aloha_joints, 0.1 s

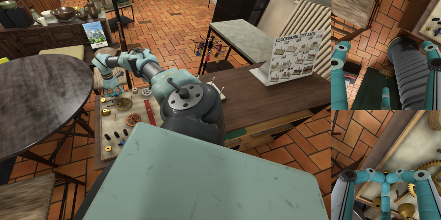R joints 65 49 -81 44 -119 85 19, 543 -532 17, 0 0 -100, -66 75 0, 2, tips 0 -11 129, 8 4 129, -7 3 129. L joints 112 20 -93 91 -107 115 -57, 488 56 375, 0 0 -100, 0 -100 0, 142, tips 0 82 147, 71 -41 147, -71 -41 147. Torso joints 386. Base. Head -71 53. Camera 51 -72 652, 19 -57 -80, -95 -33 0
[1.960, 0.344, -1.624, 1.591, -1.874, 2.013, -0.988, 1.00, 0.000, 0.082, 0.147, 0.071, -0.041, 0.147, -0.071, -0.041, 0.147, 1.139, 0.862, -1.406, 0.775, -2.080, 1.482, 0.330, 0.01, 0.000, -0.011, 0.129, 0.008, 0.004, 0.129, -0.007, 0.003, 0.129, 0.386, 0.000, 0.000, 0.000, -1.239, 0.925]

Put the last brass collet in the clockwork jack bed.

[1.960, 0.344, -1.624, 1.591, -1.874, 2.013, -0.988, 1.00, 0.000, 0.082, 0.147, 0.071, -0.041, 0.147, -0.071, -0.041, 0.147, 1.129, 0.854, -1.403, 0.760, -2.076, 1.470, 0.326, 0.08, 0.000, -0.014, 0.133, 0.012, 0.007, 0.132, -0.012, 0.007, 0.132, 0.386, 0.000, 0.000, 0.000, -1.239, 0.925]
